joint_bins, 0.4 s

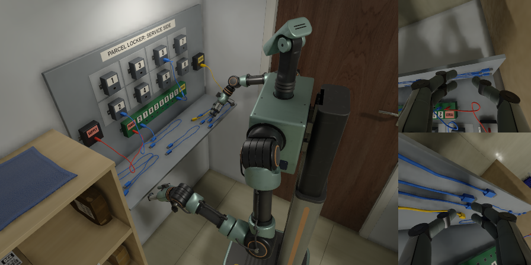R joints -13 67 91 100 -50 -126, 490 -456 868, 48 43 -76, -43 88 23, 26, tips 0 -24 145, 12 20 147, -12 20 146. L joints -14 16 122 30 -54 -117, 507 212 877, 74 -31 -59, 47 87 14, 26, tips 0 22 145, 12 -22 147, -12 -21 146. Torso joints 710. Base. Camera -18 866 1849, 32 -71 -62, -93 -38 -5

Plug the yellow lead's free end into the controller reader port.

172 92 107 98 102 128 56 128 128 128 128 131 129 128 130 129 128 128 128 128 128 128 54 128 128 128 128 128 128 128 128 128 128 128 128 128
